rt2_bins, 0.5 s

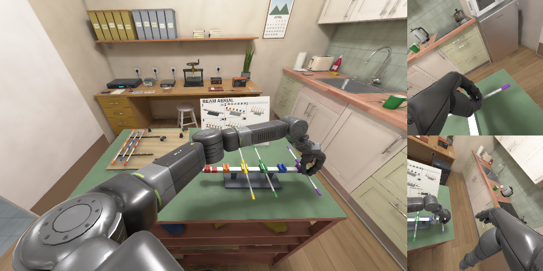R 445 -132 519, 0 0 -100, 100 0 0, 96, tips 15 -12 123, 21 106 124, 4 106 125, -13 107 122, -28 104 102. L 603 -55 99, -14 -12 -98, -63 78 -1, 5, tips 15 -36 125, 24 -54 125, 6 -58 125, -10 -41 61, -22 -40 55. Base. Head 38 36. Camera 75 53 557, 62 50 -61, 62 -79 -2

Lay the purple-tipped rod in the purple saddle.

0 128 128 128 128 128 128 0 128 128 128 128 128 128 128 128 128 128 128 128 128 128 128 128 128 128 128 128 128 213 128 135 129 128 120 128 128 121 129 128 128 129 128 128 129 128 128 128 128 128
